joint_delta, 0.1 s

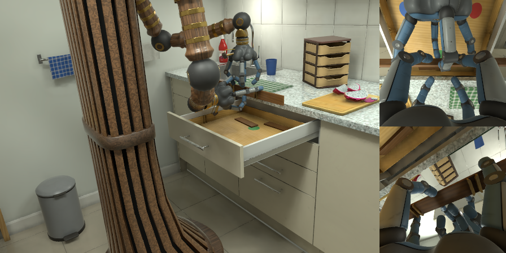R joints -87 -16 22 81 -95 -65 101, 540 -1 985, 100 1 0, 0 26 96, 43, tips 0 -32 163, 116 -1 177, 0 31 162, -116 0 177. L joints 34 28 -81 102 29 -104 10, 546 9 1028, 0 0 -100, -72 70 0, 76, tips 0 48 179, 47 0 179, 0 -47 179, -47 0 179. Torso joints 653. Base. Camera -485 -1205 1413, 47 81 -35, 85 -53 -8

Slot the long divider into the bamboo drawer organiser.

R500500500500500500500485t500504498i499501501m502495497r500500500 L507492491496492507497493t500496500i496500500m500504500r504500500 B500500500
